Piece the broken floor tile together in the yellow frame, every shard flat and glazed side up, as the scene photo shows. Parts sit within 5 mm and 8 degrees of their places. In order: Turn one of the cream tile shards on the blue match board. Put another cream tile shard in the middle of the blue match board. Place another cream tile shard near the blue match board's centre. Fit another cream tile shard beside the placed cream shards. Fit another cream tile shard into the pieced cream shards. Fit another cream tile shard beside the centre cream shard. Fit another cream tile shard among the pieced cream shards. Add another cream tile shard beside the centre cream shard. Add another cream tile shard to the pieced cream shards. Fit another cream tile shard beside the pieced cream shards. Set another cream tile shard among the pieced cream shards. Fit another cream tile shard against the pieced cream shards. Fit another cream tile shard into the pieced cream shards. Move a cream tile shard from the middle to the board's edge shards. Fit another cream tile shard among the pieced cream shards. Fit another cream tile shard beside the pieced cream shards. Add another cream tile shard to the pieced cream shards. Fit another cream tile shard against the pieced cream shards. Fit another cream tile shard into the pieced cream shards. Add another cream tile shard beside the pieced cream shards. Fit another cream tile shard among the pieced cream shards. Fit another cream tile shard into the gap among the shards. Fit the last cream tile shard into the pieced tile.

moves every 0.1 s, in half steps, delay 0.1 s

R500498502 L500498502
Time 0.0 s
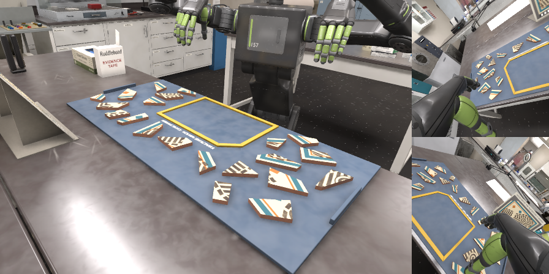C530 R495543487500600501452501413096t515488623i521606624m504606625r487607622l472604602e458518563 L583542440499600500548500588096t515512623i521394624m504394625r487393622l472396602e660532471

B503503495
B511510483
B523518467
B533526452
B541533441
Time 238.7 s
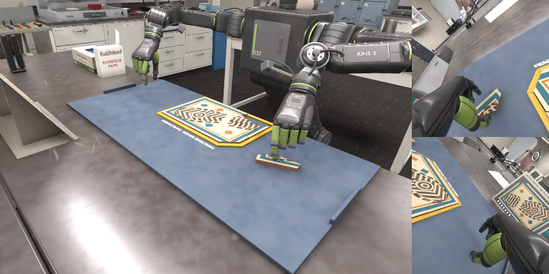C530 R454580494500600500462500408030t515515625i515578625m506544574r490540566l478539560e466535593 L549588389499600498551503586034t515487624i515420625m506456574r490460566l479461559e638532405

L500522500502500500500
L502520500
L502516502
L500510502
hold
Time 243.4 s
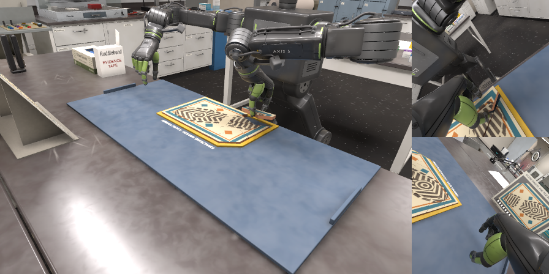C530 R454580494500600500462500408030t515515625i515578625m506544574r490540566l478539560e466535593 L544587442496600497424495435021t515478624i515430626m506455563r490458556l478458551e592526402

L502514504500510500500
hold
hold
hold
L504502504498498502500
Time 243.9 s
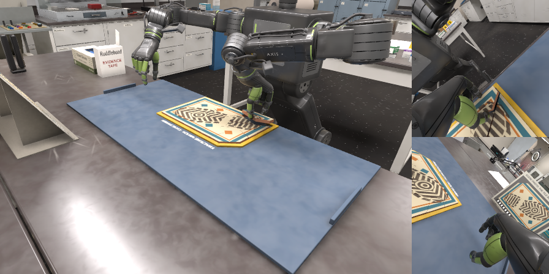C530 R454580494500600500462500408030t515515625i515578625m506544574r490540566l478539560e466535593 L544590443495600498419495442021t515478624i515430626m506455563r490458556l478458551e589526403

L504504506498498504500
L504504504
L504502500
L502502500
L502504500
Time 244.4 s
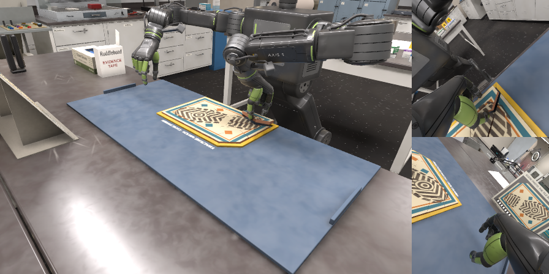C530 R454580494500600500462500408030t515515625i515578625m506544574r490540566l478539560e466535593 L545591444494600497419493442021t515478624i515430626m506455563r490458556l478458551e590527402

L502506500
L502506500
hold
hold
hold
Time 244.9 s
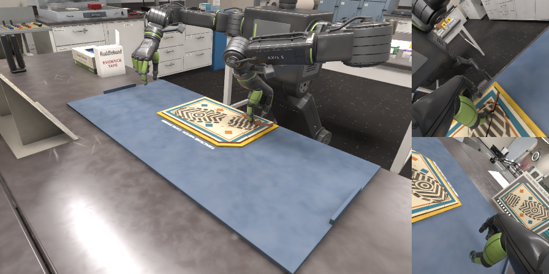C530 R454580494500600500462500408030t515515625i515578625m506544574r490540566l478539560e466535593 L545593444494600497419493442021t515478624i515430626m506455563r490458556l478458551e589528402

Lt501494499i501506499
Lt499500500i500501500
Lt500502500i500498500
Lt500504500i500496500
Lt500505500i500494500m500501503r500501502l500501501
Lt500502500i500496500m500500506r500503503l501503503
Lm500500506r500501506l500502505
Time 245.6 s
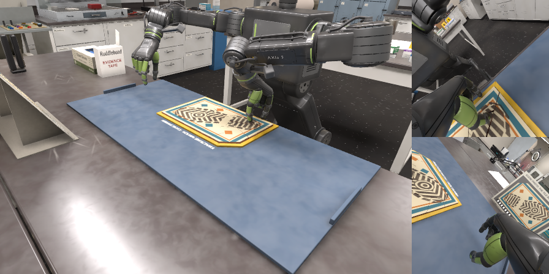C530 R454580494500600500462500408030t515515625i515578625m506544574r490540566l478539560e466535593 L545593444494600497419493442027t515483625i515425626m506456564r490458557l478459551e589528402

Lm500500506r500500504l500501504
Lm500501505r500501503
Lr500500502l501500502
L500500498m500500502r500500502
L496500496r500500502l501500502
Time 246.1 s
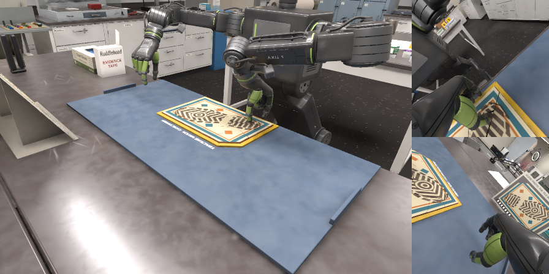C530 R454580494500600500462500408030t515515625i515578625m506544574r490540566l478539560e466535593 L545593444494600497419493442028t515483624i515424626m506457573r490460563l478461557e589528402

L496498496r500500502l500500502
hold
L502498498
hold
L504494500
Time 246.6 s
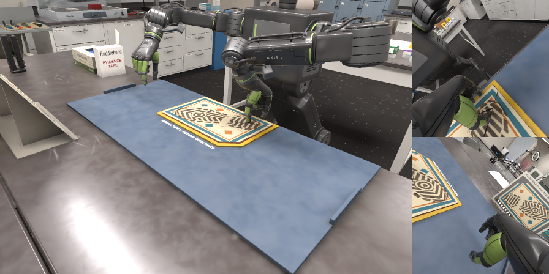C530 R454580494500600500462500408030t515515625i515578625m506544574r490540566l478539560e466535593 L544593443494600497419493442028t515483624i515423626m506456574r490460566l479461559e589528402

L504484502
L504474504
L504468502
L504474502
hold
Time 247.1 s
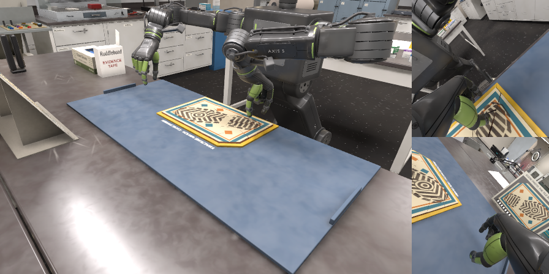C530 R454580494500600500462500408030t515515625i515578625m506544574r490540566l478539560e466535593 L544587443494600497419493442028t515483624i515423626m506456574r490460566l479461559e590526403

L502496500
hold
hold
L508426490500496500500t500511500i500489500e518462504
L516360476500490498500t500513500i500488500e536436508
L530374456500482498500e554454502
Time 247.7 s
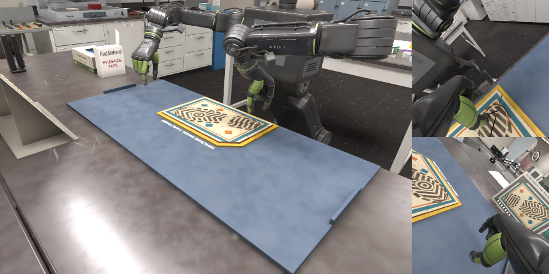C530 R454580494500600500462500408030t515515625i515578625m506544574r490540566l478539560e466535593 L544580442494600497420493441032t515485625i515420626m506456574r490460566l479461559e591522403

L540424436502474498500e566488494
L547462418504466496500e574510491
L551490410504464496500e574518493
L553498408504464496500i500499500e570520496
L551500412502464496500e560522498
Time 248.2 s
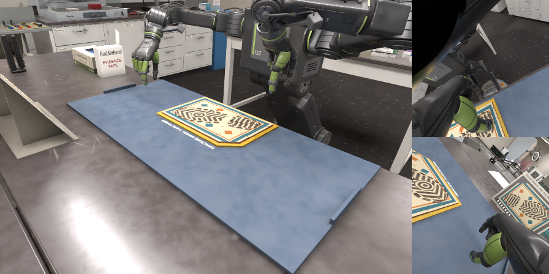C530 R454580494500600500462500408030t515515625i515578625m506544574r490540566l478539560e466535593 L555561424497600498438497422047t515496624i515411626m506456574r490460566l479461559e610518402

L547506420502466498500e548520500
L540512430502470498500e540508504
L530524448502478498500e524508502
L518528470500488498500e514510500
L508518488
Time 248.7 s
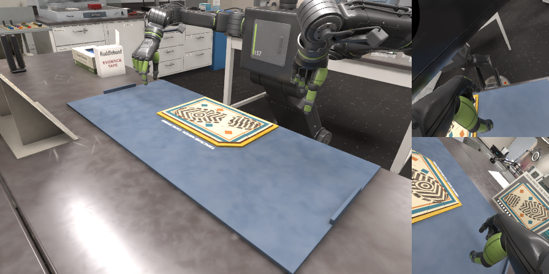C530 R454580494500600500462500408030t515515625i515578625m506544574r490540566l478539560e466535593 L567564403499600501464501407048t515496624i515411626m506456574r490460566l479461559e623523402

L502504498498498500500
hold
hold
hold
hold
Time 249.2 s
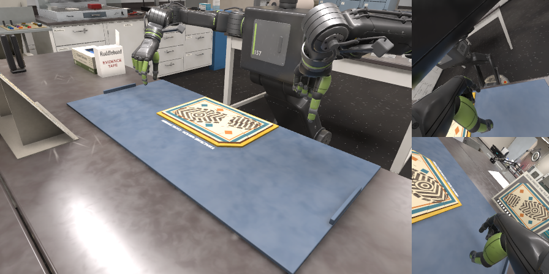C530 R454580494500600500462500408030t515515625i515578625m506544574r490540566l478539560e466535593 L567567401500600501466501406048t515496624i515411626m506456574r490460566l479461559e624524402

hold
hold
hold
hold
hold
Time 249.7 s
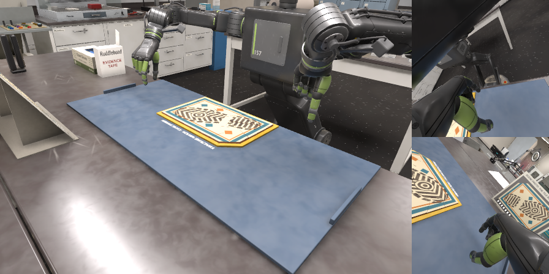C530 R454580494500600500462500408030t515515625i515578625m506544574r490540566l478539560e466535593 L567567401500600501466501406048t515496624i515411626m506456574r490460566l479461559e624524402

hold
hold
hold
hold
hold
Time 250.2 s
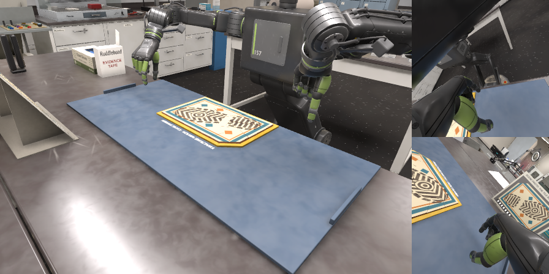C530 R454580494500600500462500408030t515515625i515578625m506544574r490540566l478539560e466535593 L567567401500600501466501406048t515496624i515411626m506456574r490460566l479461559e624524402

done
